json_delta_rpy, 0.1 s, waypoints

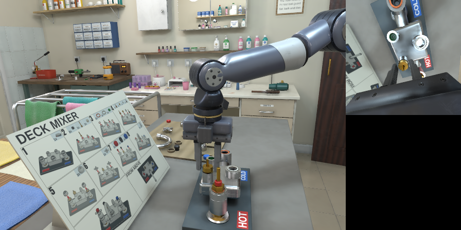R 595 350 113, 0 0 -100, -100 -4 0, 33. Base. Camera 473 920 416, 33 -90 -28, -94 -33 -4

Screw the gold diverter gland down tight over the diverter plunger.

{"arm": {"position": {"x": 0.4, "y": -0.4, "z": -0.7}, "rotation": {"roll": -0.1, "pitch": 0.2, "yaw": 51.0}}, "base": {"forward": -0.2, "left": 0.0, "turn_left": 0.0}}
